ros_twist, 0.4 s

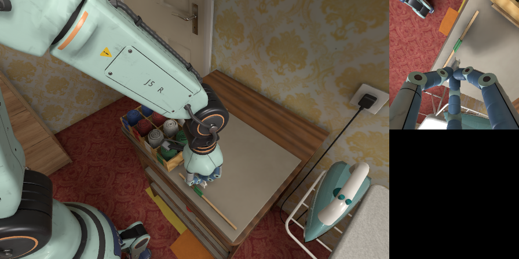R 330 -67 162, 1 0 -100, 99 17 1, 0, tips 0 -10 146, 5 4 145, -5 4 145. Base. Camera 169 -284 684, 35 54 -77, 83 -56 -1

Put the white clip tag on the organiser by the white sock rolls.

twist: {linear: {x: -0.053, y: 0.232, z: 0.001}, angular: {x: 0.00, y: -0.01, z: 0.00}}
gripper: {position: 0.028}
thumb: {thumb_x: 0.000, thumb_y: 0.000, thumb_z: 0.000}
index: {index_x: 0.000, index_y: 0.000, index_z: 0.000}
middle: {middle_x: 0.000, middle_y: 0.000, middle_z: 0.000}
cmd_vel: {linear: {x: 0.000, y: 0.000}, angular: {z: 0.000}}
